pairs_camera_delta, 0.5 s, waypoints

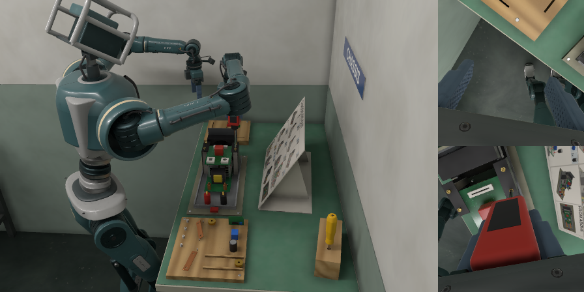R 58 -118 1622, 5 84 53, 97 8 -23, 42. L -99 -233 1922, 5 86 51, 29 48 -83, 84. Base. Camera 995, -4 -86 -51

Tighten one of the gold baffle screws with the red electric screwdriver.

R: position x=+1 y=+7 z=+5 rotation rx=+0.0 ry=+0.0 rz=+0.1 grip=-10 | L: position x=+1 y=+0 z=+1 rotation rx=-0.1 ry=+0.0 rz=+0.1 | base forward=+0 left=+0 turn_left=+0.0
